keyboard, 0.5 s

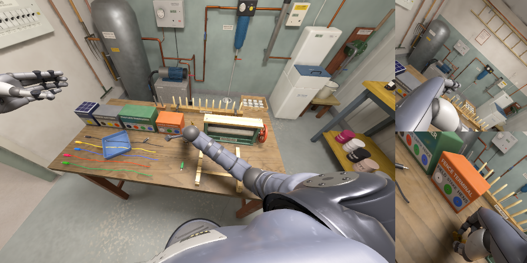R -65 635 453, 0 100 0, -22 0 98, 5, tips 15 33 124, 15 62 125, 6 44 67, -10 41 60, -21 40 54. L -368 183 308, 89 20 41, 43 -3 -90, 96, tips 15 12 123, 21 -106 124, 4 -106 125, -13 -107 122, -28 -104 102. Base. Camera 666, 0 77 64, 100 0 0

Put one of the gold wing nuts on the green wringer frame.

R> d20 r57 w4 q17 x5
